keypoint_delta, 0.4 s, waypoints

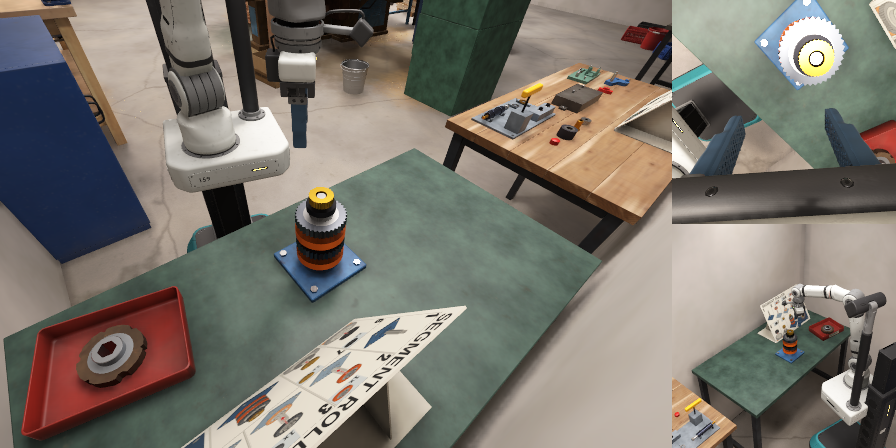R -45 262 477, 0 100 -1, 4 -1 -100, 70. Camera 569, 4 71 70, 100 -5 0

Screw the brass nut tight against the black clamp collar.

R492492508500498502499500502
